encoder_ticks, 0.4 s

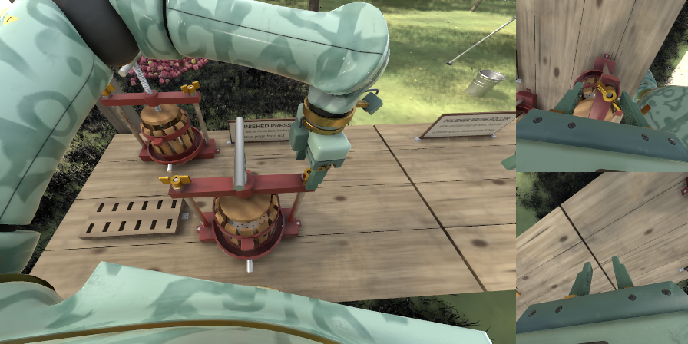R joints 91 78 -69 97 -139 135 -27, 420 -477 1124, 0 1 -100, 8 100 1, 36. L joints 112 4 -95 100 136 -100 52, 361 -55 1101, 0 0 -100, -96 -27 0, 68. Torso joints 367. Base. Head 9 54. Camera 128 10 1394, 58 9 -81, 15 -99 0
3088,2930,1258,3149,463,3589,1744,36,3326,2094,967,3191,3600,909,2635,68,367,0,0,2048,2147,2662

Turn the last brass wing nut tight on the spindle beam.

3088,2929,1258,3148,462,3589,1743,36,3312,2152,962,3175,3601,885,2574,68,367,0,0,2048,2145,2662
